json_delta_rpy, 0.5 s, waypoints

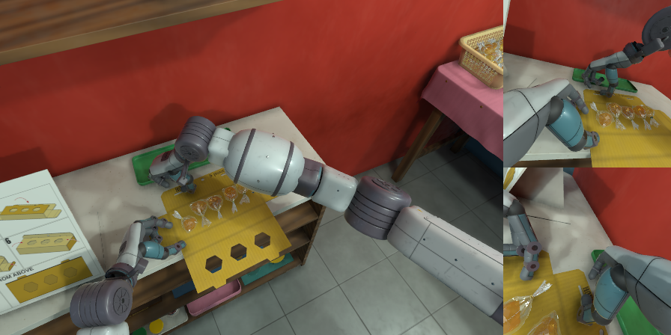R 937 174 3, -7 -6 -100, 76 65 -9, 23, tips 24 28 133, 25 89 135, 8 54 93. L 795 243 18, 7 -72 -69, -100 -9 0, 30, tips 26 -23 153, 24 -91 154, 9 -55 88. Base. Camera 397 222 782, 51 -29 -81, -51 -86 -1

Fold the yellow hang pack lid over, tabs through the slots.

{"right": {"position": {"x": -9.7, "y": 1.4, "z": -2.7}, "rotation": {"roll": -0.1, "pitch": 0.2, "yaw": 0.1}, "thumb": {"thumb_x": -0.1, "thumb_y": -0.1, "thumb_z": 0.0}, "index": {"index_x": 0.0, "index_y": -0.2, "index_z": 0.1}, "middle": {"middle_x": 0.0, "middle_y": 0.0, "middle_z": -0.1}}, "left": {"position": {"x": 0.4, "y": -2.9, "z": -16.0}, "rotation": {"roll": 0.6, "pitch": 0.9, "yaw": 0.2}, "grip": 0.23, "thumb": {"thumb_x": -4.6, "thumb_y": -2.3, "thumb_z": -0.2}, "index": {"index_x": -2.0, "index_y": 0.9, "index_z": -0.1}, "middle": {"middle_x": 0.0, "middle_y": 0.0, "middle_z": -0.1}}, "base": {"forward": 0.1, "left": 0.0, "turn_left": 0.0}}
